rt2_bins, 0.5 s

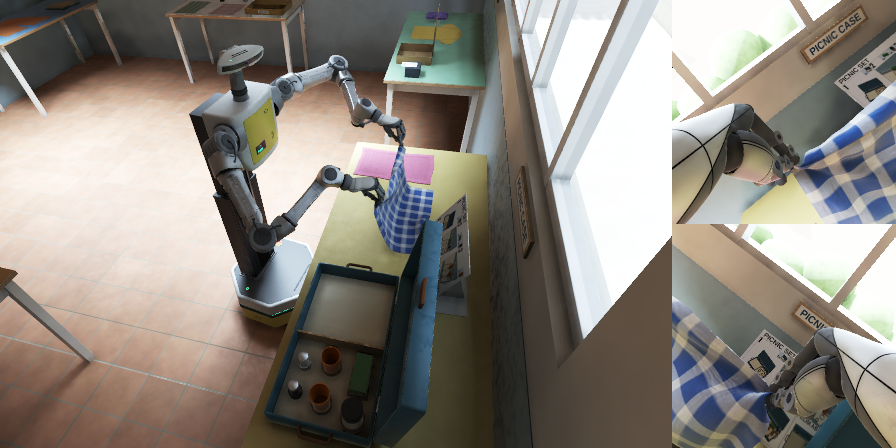R 680 -83 294, 45 16 -88, 83 29 47, 0, tips 17 42 135, 26 54 136, 6 53 136, -11 52 132. L 648 334 293, 47 -3 -88, -88 5 -47, 0, tips 20 -57 131, 29 -61 138, 5 -42 129, -11 -51 132. Base. Camera 1010 -1189 1326, -30 63 -71, 92 38 -5

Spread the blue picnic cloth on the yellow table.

0 63 119 57 122 143 126 255 128 128 128 128 128 128 128 128 128 128 128 128 63 119 57 130 144 128 255 128 128 128 128 128 128 128 128 128 128 128 128 128 128 128
